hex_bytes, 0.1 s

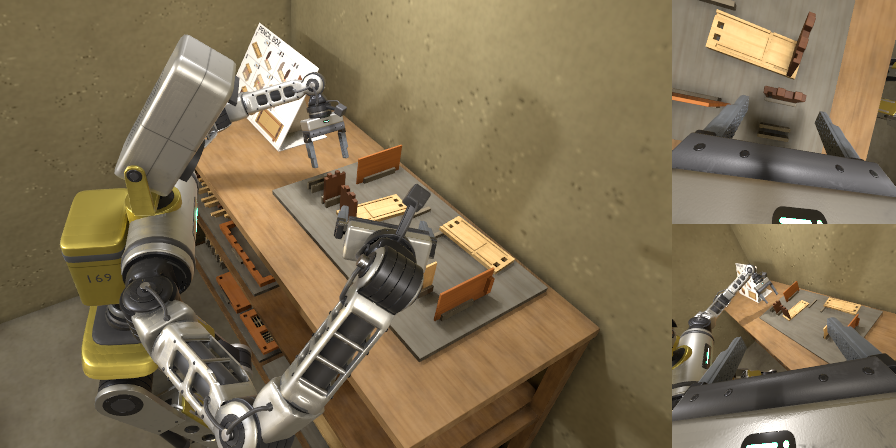R 96 532 624, 6 37 93, 99 11 -11, 110. L 23 863 1278, 25 89 -38, -84 0 -54, 91. Base. Camera 1014, 3 65 76, 100 -5 0

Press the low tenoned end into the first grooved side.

8008008008008008000007FD8058738008008002D3800800800
